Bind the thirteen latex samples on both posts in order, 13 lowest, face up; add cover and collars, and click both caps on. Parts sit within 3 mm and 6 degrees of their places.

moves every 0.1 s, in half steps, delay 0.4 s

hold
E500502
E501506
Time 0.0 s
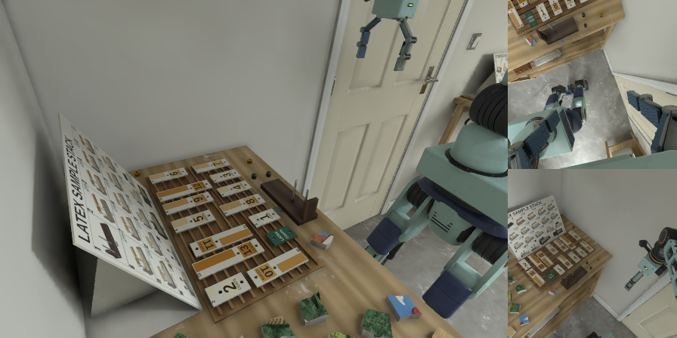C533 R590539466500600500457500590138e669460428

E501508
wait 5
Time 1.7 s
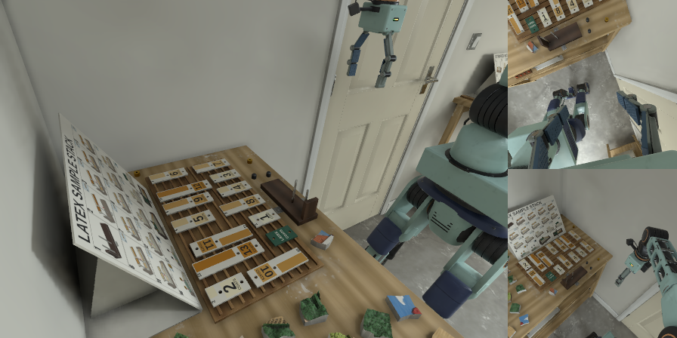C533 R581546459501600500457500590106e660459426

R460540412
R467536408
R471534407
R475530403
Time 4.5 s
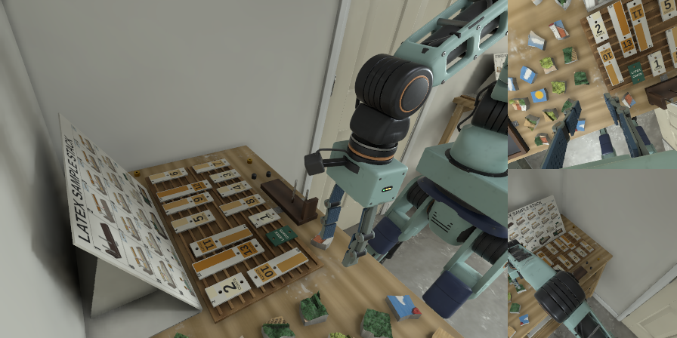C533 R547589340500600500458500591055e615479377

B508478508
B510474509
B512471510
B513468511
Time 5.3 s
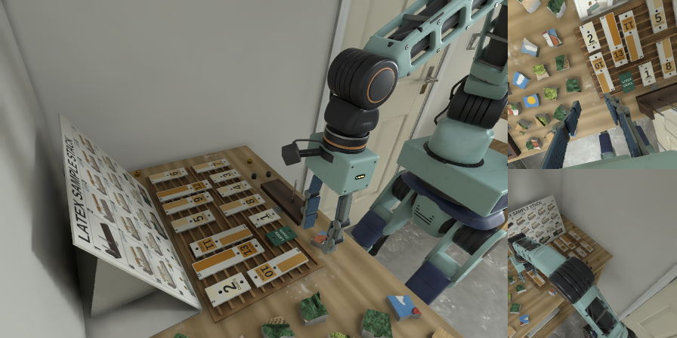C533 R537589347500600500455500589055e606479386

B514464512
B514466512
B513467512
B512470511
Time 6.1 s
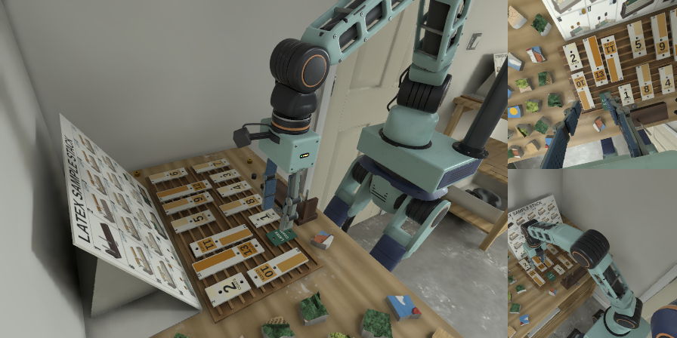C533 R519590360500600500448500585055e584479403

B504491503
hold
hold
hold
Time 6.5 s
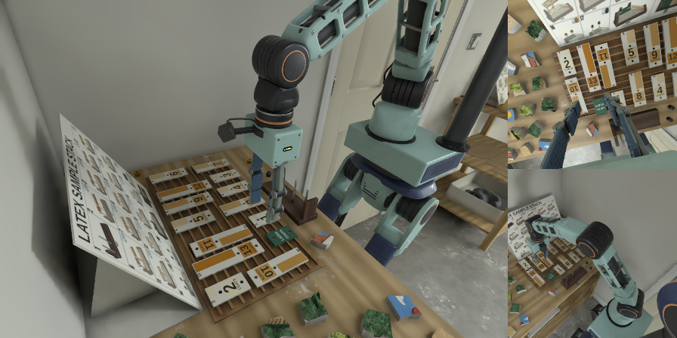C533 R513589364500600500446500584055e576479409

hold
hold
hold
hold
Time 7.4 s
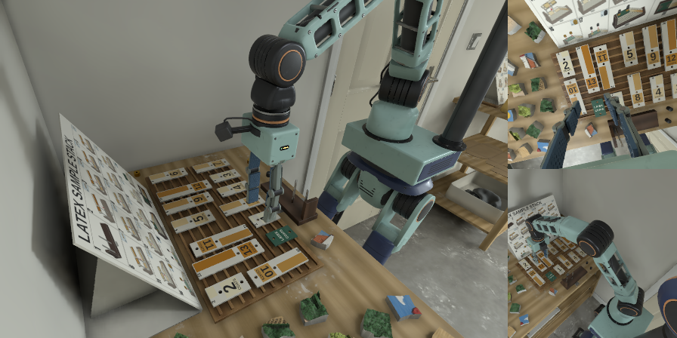C533 R512589364500600500446500584055e574479410

E532599
E524573
hold
hold
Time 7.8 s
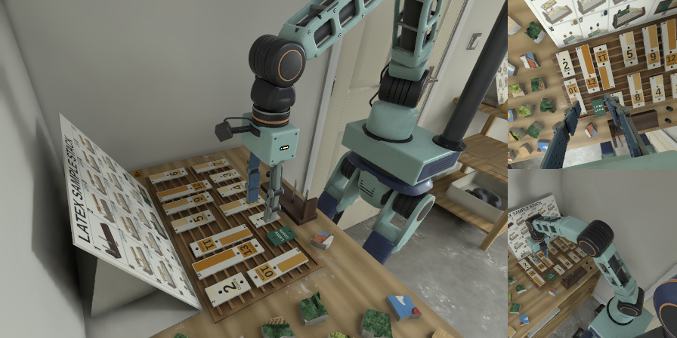C533 R511589364500600500446500584055e574479410

hold
hold
hold
hold
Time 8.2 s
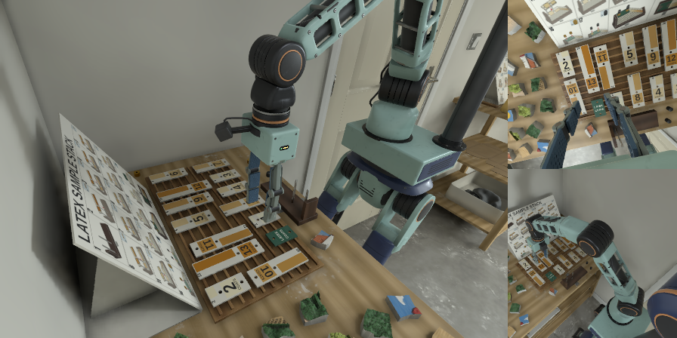C533 R511589364500600500446500584055e574479410

hold
R488514503500500500460
R473530507500500500460
R457548513500500500460
R449558516500500500467
R443564519
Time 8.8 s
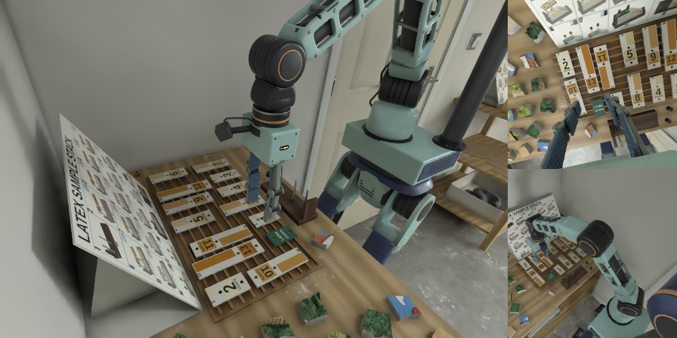C533 R511589364500600500446500584055e574479410

R444566517
R457562513
R472554509
R485542504
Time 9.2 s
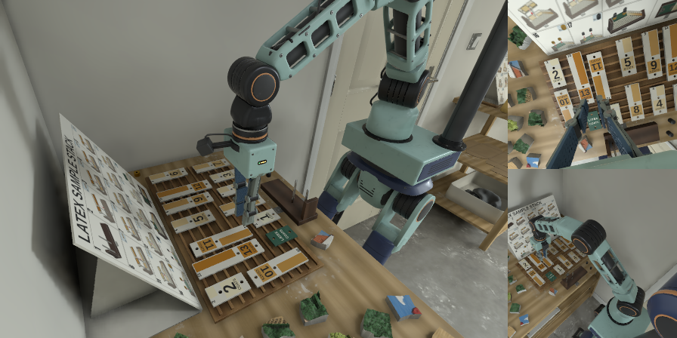C533 R503599367500600500446500584021e567485407

R495532502
R497522501
R499516502
R500510500
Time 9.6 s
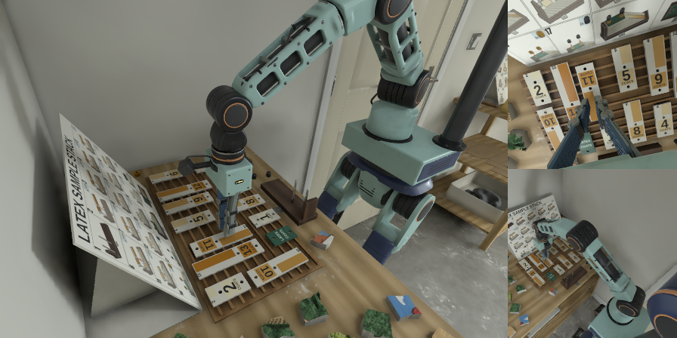C533 R494612369501600500446500584014e557494405

R500506500
R500504500
R500506500
hold
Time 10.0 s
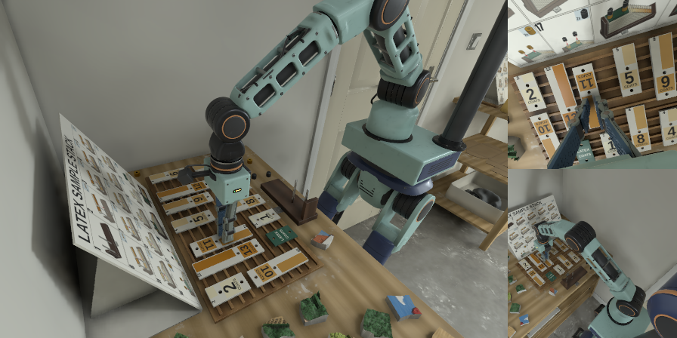C533 R493618370500600500446500584014e555497404

hold
R498506505
R493506510
R492506514
R491506516
R491506516
R492506514
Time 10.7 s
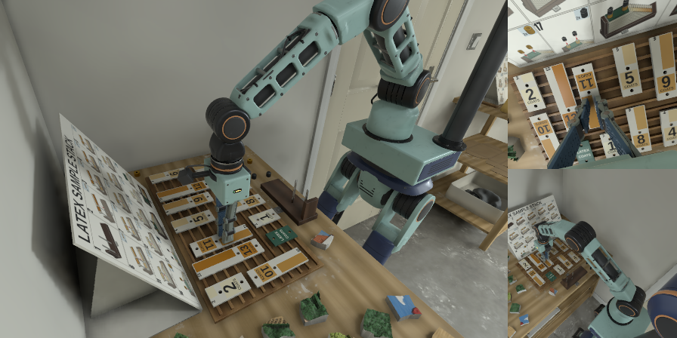C533 R493618370500600500446500584014e555497404

R493506510
R497504507502500501540
R498494504502500501540
R502484501502500501540
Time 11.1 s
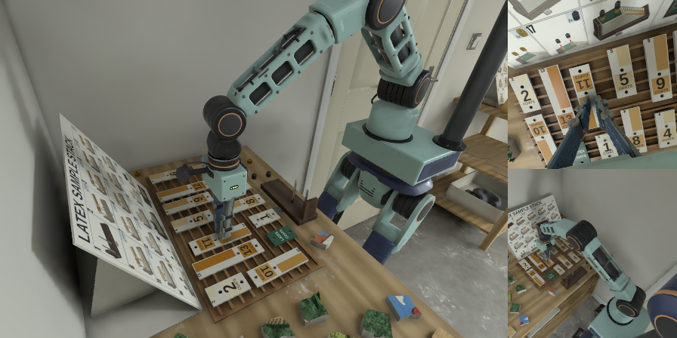C533 R491618373500600499446501584014e554497406

R516478488
R532480477
R544486465
R550494461
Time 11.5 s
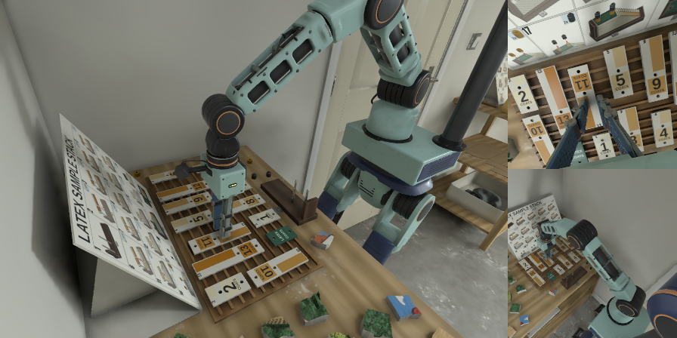C533 R490617374500600500446500584029e554497406

R548498462
R540498470
R530498476
R523498484
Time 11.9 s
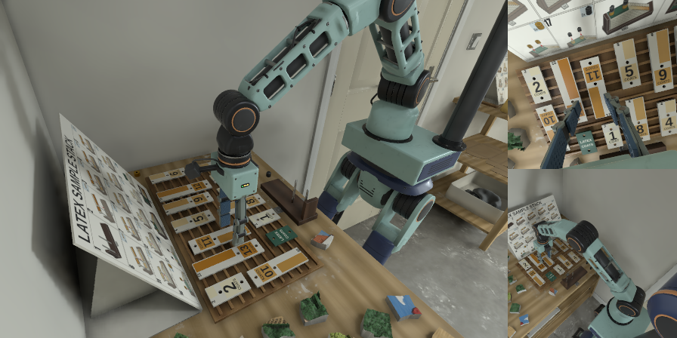C533 R496614369500600500446500584055e559493405

R512500492
hold
hold
hold
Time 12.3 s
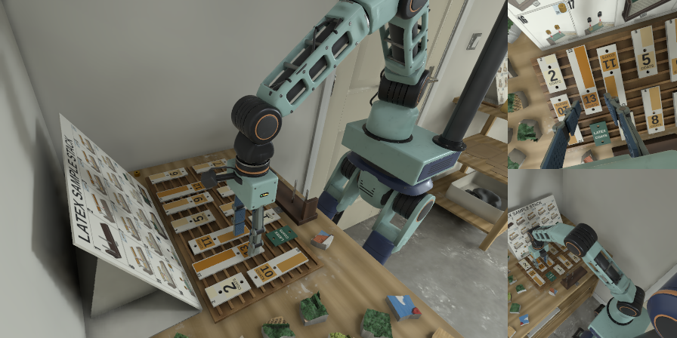C533 R506613362500600501446499584055e564491402

hold
R499512502498500499495
R498524504
R498526504
R500520500
R500512500
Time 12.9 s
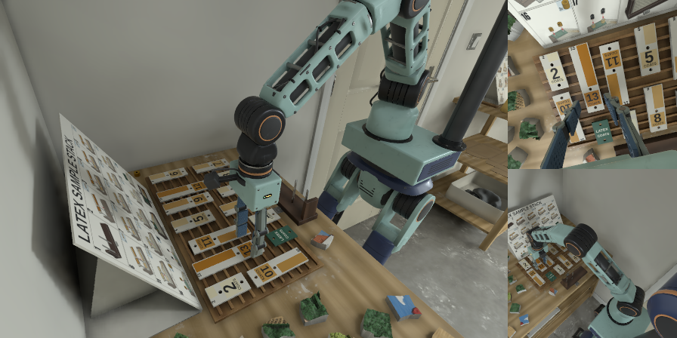C533 R507613362500600500446500584055e565491402

hold
hold
R500500500500500500482
hold
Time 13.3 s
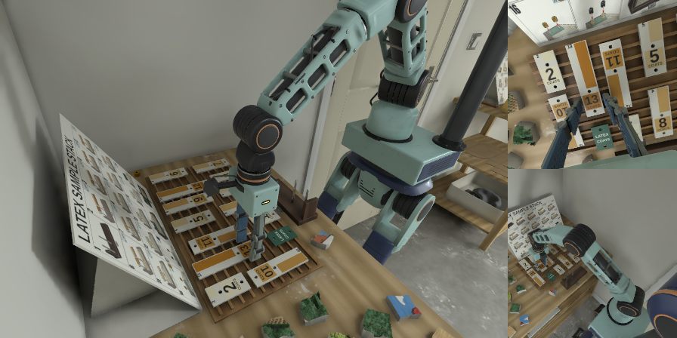C533 R507618362500600500446500584050e563493401

hold
hold
hold
hold
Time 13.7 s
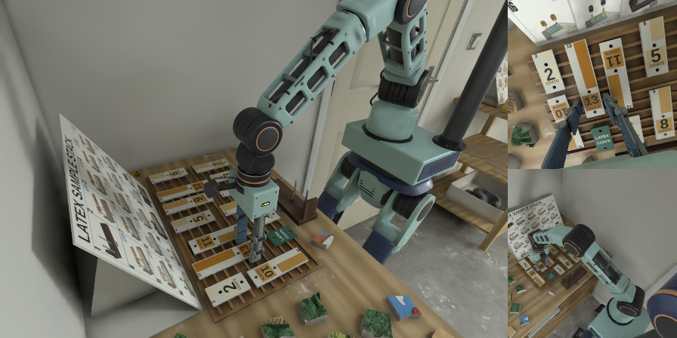C533 R507619362500600500446500584049e563493401

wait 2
R501482503500506500500
R506464507500514500500
R512456516500524500500
R518460523500532500500
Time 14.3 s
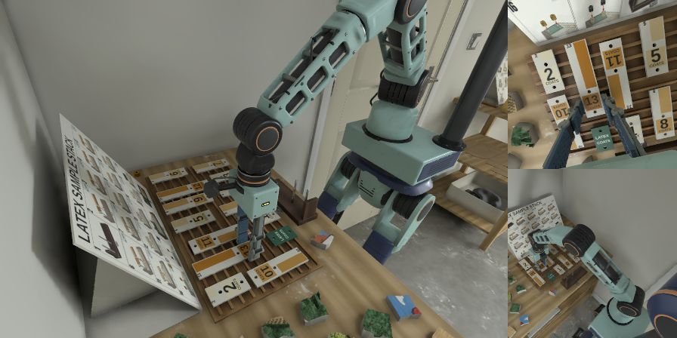C533 R507619362500600500446500584041e563493401

R522468530500536500500e535470509
R525474533501538498500
R526478536503538499500
R525480537502538501500
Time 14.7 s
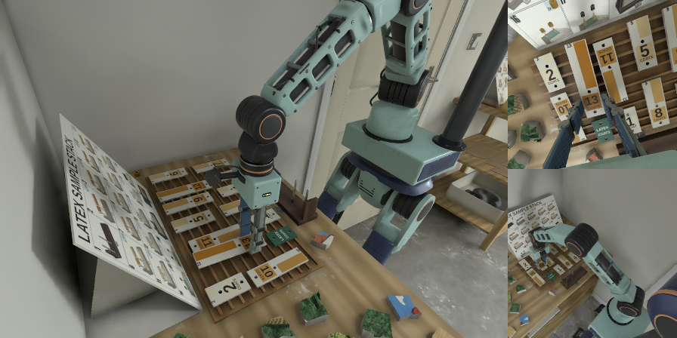C533 R508613364500600500455500589041e566489403

R527480538500538500500
R528480536501538498500
R528480536501536498500
R528482536500536500500
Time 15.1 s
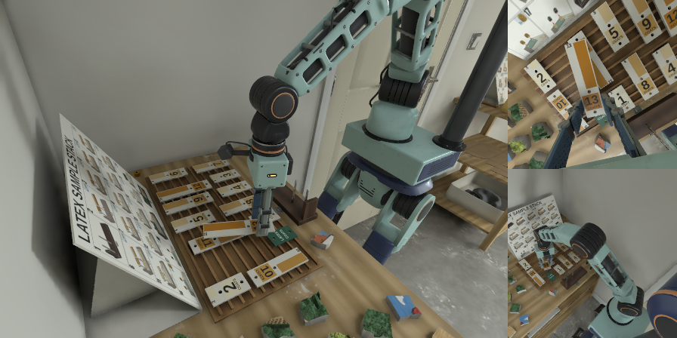C533 R512607370500600499478501598041e573482406

R528480536500538500500
R527480538501538498500
R527480538501536498500
R528482536501536498500
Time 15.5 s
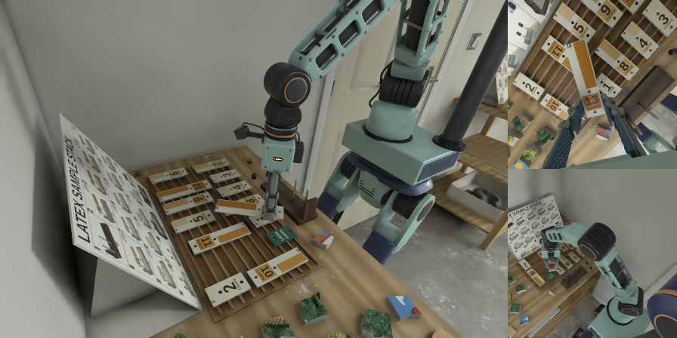C533 R518602378500600500507500600041e580476410

R527484538500538500500
R529486539502538501500
R529488539503538499500
R529490539501536498500
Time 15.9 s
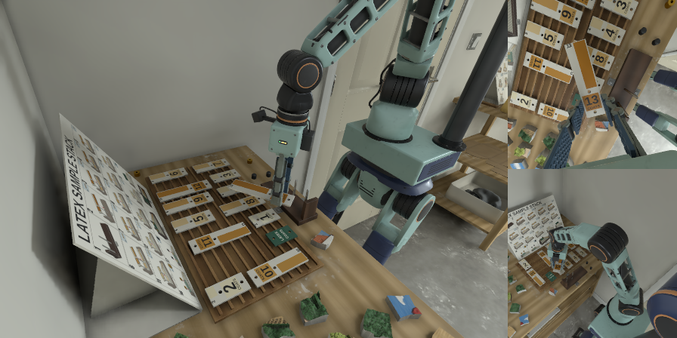C533 R524598387500600499538501593041e586471416

R529492539500538500500
R529494539500536500500
R525496533501530498500
R517496525501524498500
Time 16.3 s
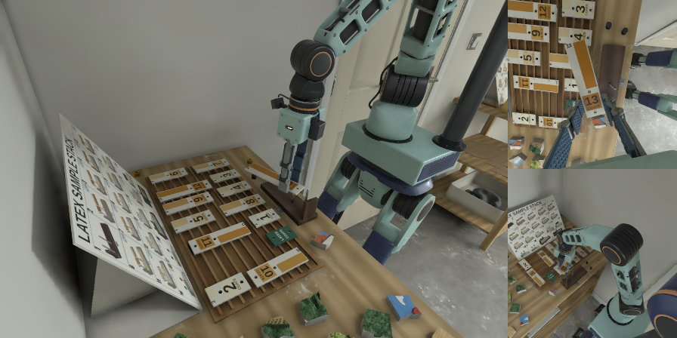C533 R530594396499600500562501578041e592467423

R509498515
R504500506500504500500
R500500500
hold
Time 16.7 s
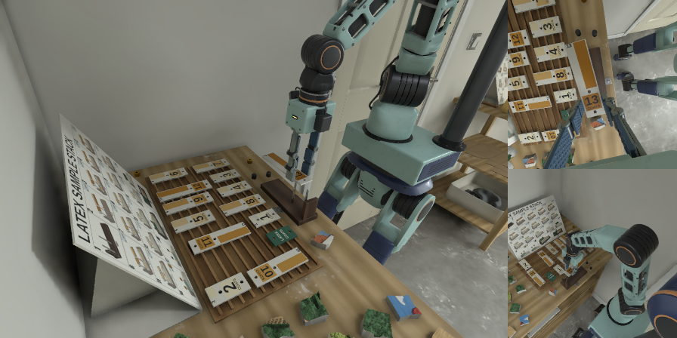C533 R536593403499600499579501561041e596463430

hold
hold
R508514486
R515526476502502501500
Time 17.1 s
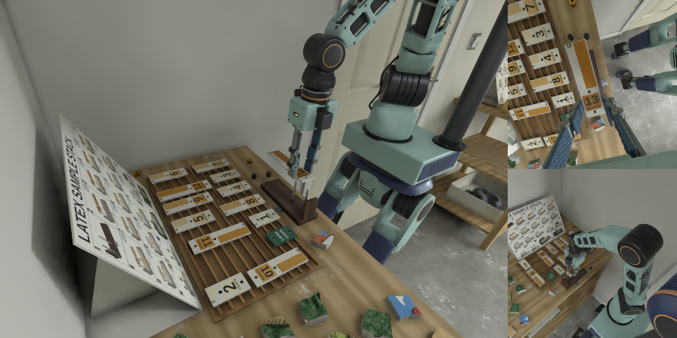C533 R537593406499600500584501554041e597463432

R513526482
R505520494
R500520500498500499500
R498522499
R500532500
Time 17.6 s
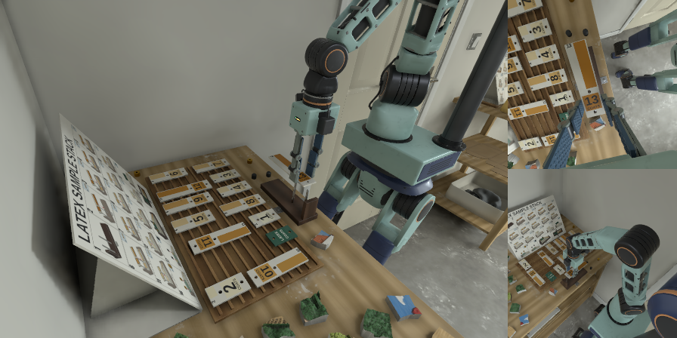C533 R539596404499600500584500554041e597464429

R500544500
R500550500
R500550500
R498550499
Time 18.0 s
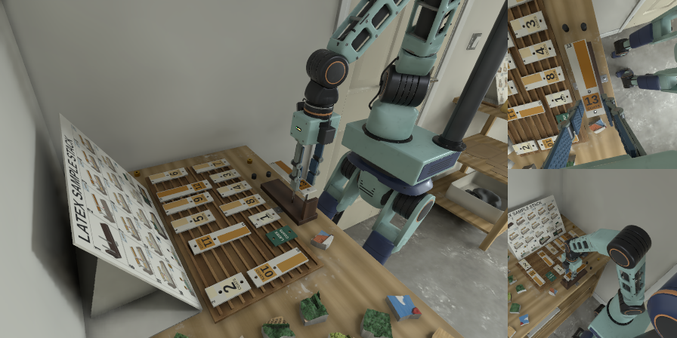C533 R540600403500600500584500554041e595465425

R500548500
R500534500
R500518500
hold
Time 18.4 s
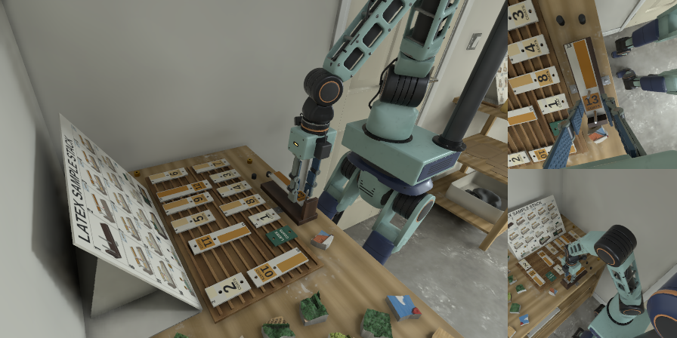C533 R540610403500600500584500554041e590469417

hold
R501500498500500500514
hold
R500500500
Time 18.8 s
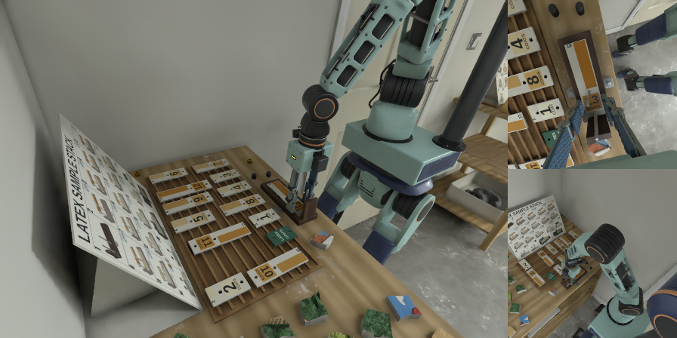C533 R540618403499600500584500554041e584473413

hold
hold
hold
R500480500500494500500
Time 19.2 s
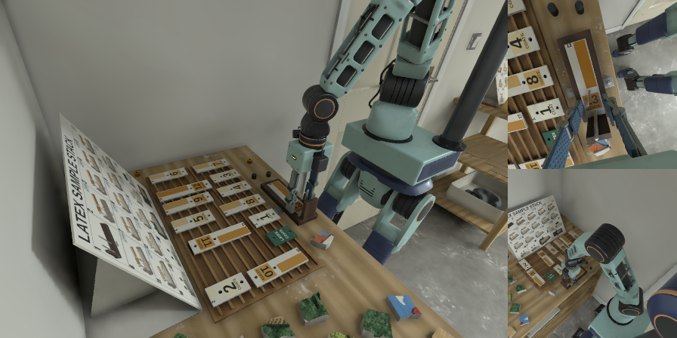C533 R540618403499600500584500554050e584473413

R500456500500488500500e531480518
R500436500500478500500e541470536
R500426500500468500500
R495422502500466500500
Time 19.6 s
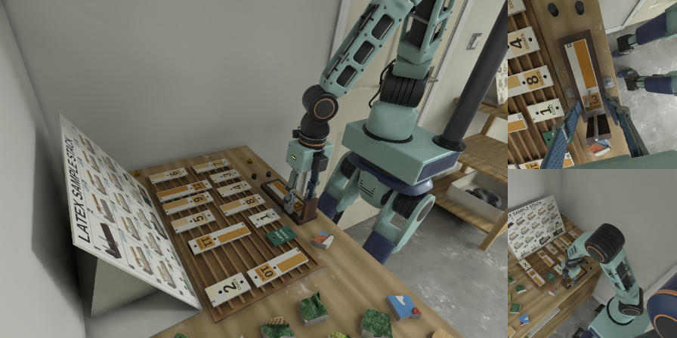C533 R540618403500600500584500554055e584473413

R485426504503464499460
R459452508503464499460
R433478512503464499462
R421498515501464498500
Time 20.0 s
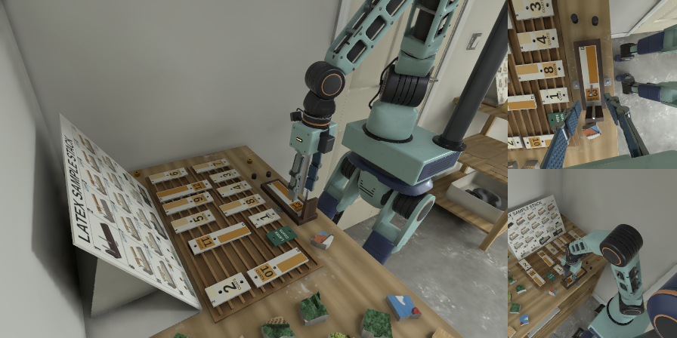C533 R540603403499600499572501569055e592467422

R421506515500464500500
R420512517499462502500
R419514514499462502500
R418516516499464502500
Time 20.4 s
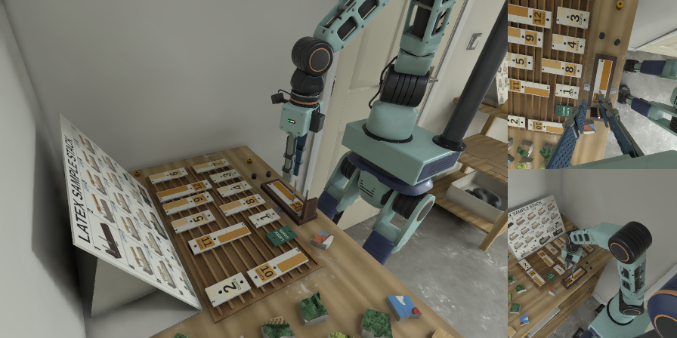C533 R529594405500600500551500586021e592465427

R421518515499464502500
R423518516501464503500
R423518516502464501500
R424520514500464500500
